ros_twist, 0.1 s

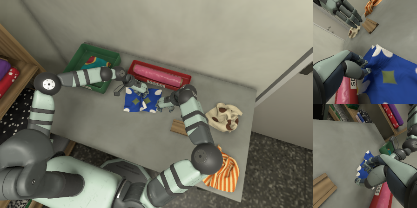R 479 -182 114, 1 -8 -100, -17 98 -8, 33, tips 12 16 104, 18 62 105, 3 63 105, -11 63 102. L 546 -24 52, 1 -2 -100, -17 98 -2, 0, tips 13 -35 103, 18 -47 105, 3 -48 105, -11 -44 102. Base. Camera 141 -262 957, 39 15 -91, 34 -94 -1

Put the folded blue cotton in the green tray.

right_twist: {linear: {x: 0.000, y: 0.000, z: 0.000}, angular: {x: 0.00, y: 0.00, z: 0.00}}
right_gripper: {position: 0.033}
right_thumb: {thumb_x: 0.000, thumb_y: 0.000, thumb_z: 0.000}
right_index: {index_x: 0.000, index_y: 0.000, index_z: 0.000}
right_middle: {middle_x: 0.000, middle_y: 0.000, middle_z: 0.000}
right_ring: {ring_x: 0.000, ring_y: 0.000, ring_z: 0.000}
left_twist: {linear: {x: -0.004, y: 0.002, z: 0.016}, angular: {x: 0.00, y: 0.00, z: 0.00}}
left_gripper: {position: 0.000}
left_thumb: {thumb_x: 0.000, thumb_y: 0.000, thumb_z: 0.000}
left_index: {index_x: 0.000, index_y: 0.000, index_z: 0.000}
left_middle: {middle_x: 0.000, middle_y: 0.000, middle_z: 0.000}
left_ring: {ring_x: 0.000, ring_y: 0.000, ring_z: 0.000}
cmd_vel: {linear: {x: 0.000, y: 0.000}, angular: {z: 0.00}}
